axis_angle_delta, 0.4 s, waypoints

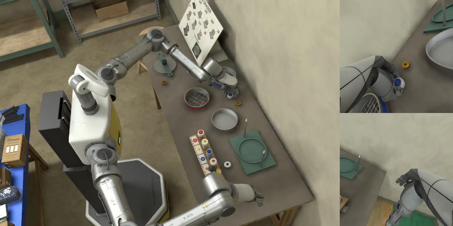R 623 -450 302, 0 0 -100, 100 0 0, 104, tips 9 -10 133, 25 112 135, 7 113 135, -11 113 131. L 737 275 25, 0 0 -100, -96 29 0, 24, tips 16 -32 134, 26 -73 135, 6 -71 135, -11 -45 61. Base. Camera 428 -920 1597, -2 58 -81, 99 -10 -10

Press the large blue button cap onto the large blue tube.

right position: 0.0 0.0 0.0
left position: -2.0 -4.0 5.3; rotation: -0.13 0.64 0.76 0.8; gripper: 1.0; thumb: 0.2 -2.9 -1.1; index: -0.3 1.7 -0.5; middle: 0.0 1.4 -0.5; ring: 0.0 -0.1 -0.1
base: 0.0 0.0 0.0
